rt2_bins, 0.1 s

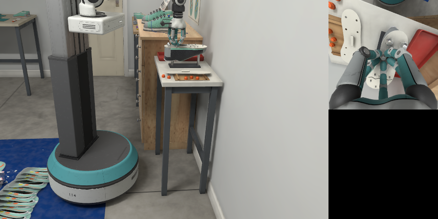R 495 236 975, 0 0 -100, 30 95 0, 21, tips 0 -18 146, 17 -6 147, 11 15 147, -10 15 147, -16 -6 146. Camera 830 -1531 1379, -20 88 -43, 97 23 3

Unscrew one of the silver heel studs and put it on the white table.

0 128 128 128 128 128 89 221 128 128 128 128 128 128 128 128 128 128 128 128 128 128 128
